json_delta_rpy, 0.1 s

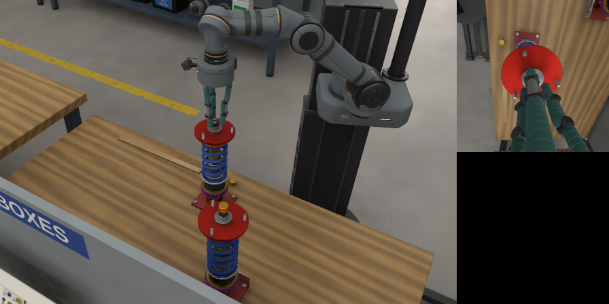R 325 -430 353, 0 0 -100, 92 40 0, 28. Base. Camera 1411 -310 1159, -76 -5 -65, -9 100 2

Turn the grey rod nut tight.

{"arm": {"position": {"x": -0.7, "y": 0.3, "z": -0.1}, "rotation": {"roll": 0.0, "pitch": 0.0, "yaw": 10.8}}}
